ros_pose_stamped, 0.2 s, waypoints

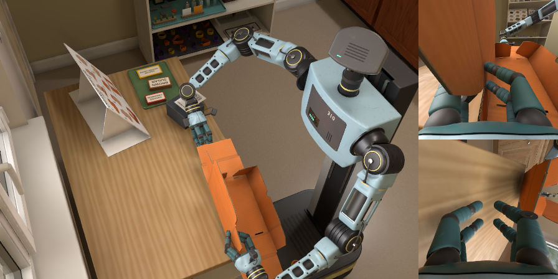R 427 -268 47, 0 81 -59, 0 59 81, 18, tips 19 -17 131, 19 17 131, -19 17 131, -19 -17 131. L 515 151 97, 7 -99 7, -100 -8 -3, 0, tips 19 -1 127, 19 -13 130, -19 -10 132, -19 2 127. Base. Camera 900 776 1477, -27 -57 -77, -91 41 1
right_pose: {position: {x: 0.4275, y: -0.2679, z: 0.0474}, orientation: {x: -0.001, y: 0.891, z: 0.453, w: 0.000}}
right_gripper: {position: 0.0177}
right_thumb: {thumb_x: 0.0187, thumb_y: -0.0166, thumb_z: 0.1310}
right_index: {index_x: 0.0186, index_y: 0.0173, index_z: 0.1306}
right_middle: {middle_x: -0.0186, middle_y: 0.0171, middle_z: 0.1312}
right_ring: {ring_x: -0.0186, ring_y: -0.0170, ring_z: 0.1313}
left_pose: {position: {x: 0.5152, y: 0.1505, z: 0.0970}, orientation: {x: 0.493, y: -0.469, z: 0.544, w: 0.492}}
left_gripper: {position: 0.0000}
left_thumb: {thumb_x: 0.0188, thumb_y: -0.0007, thumb_z: 0.1273}
left_index: {index_x: 0.0186, index_y: -0.0133, index_z: 0.1302}
left_middle: {middle_x: -0.0186, middle_y: -0.0101, middle_z: 0.1319}
left_ring: {ring_x: -0.0186, ring_y: 0.0017, ring_z: 0.1272}
base: {forward: 0.0000, left: 0.0000, turn_left: 0.000}

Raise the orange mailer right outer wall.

right_pose: {position: {x: 0.4309, y: -0.2194, z: 0.0436}, orientation: {x: -0.006, y: 0.863, z: 0.504, w: -0.001}}
right_gripper: {position: 0.0183}
right_index: {index_x: 0.0186, index_y: 0.0175, index_z: 0.1307}
right_middle: {middle_x: -0.0186, middle_y: 0.0172, middle_z: 0.1309}
right_ring: {ring_x: -0.0186, ring_y: -0.0177, ring_z: 0.1314}
left_pose: {position: {x: 0.5152, y: 0.1519, z: 0.0983}, orientation: {x: 0.486, y: -0.460, z: 0.550, w: 0.501}}
left_thumb: {thumb_x: 0.0181, thumb_y: -0.0149, thumb_z: 0.1180}
left_index: {index_x: 0.0186, index_y: 0.0173, index_z: 0.1113}
left_middle: {middle_x: -0.0186, middle_y: 0.0245, middle_z: 0.1078}
left_ring: {ring_x: -0.0186, ring_y: -0.0220, ring_z: 0.1113}
base: {forward: 0.0000, left: -0.0001, turn_left: 0.000}
